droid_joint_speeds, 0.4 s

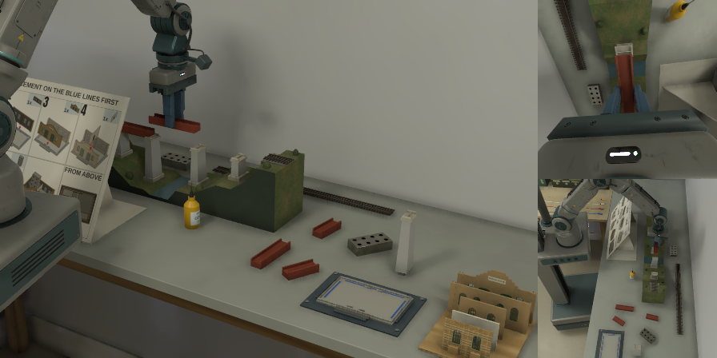R joints 16 33 0 100 -1 47 87, 559 -142 172, -1 -1 -100, -98 21 1, 23. Torso joints 583. Camera -1038 -855 788, 88 27 -40, 30 -95 2

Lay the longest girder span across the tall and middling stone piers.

[-0.01, 0.03, 0.00, 0.00, 0.00, -0.03, 0.01, 0.84, 0.000]
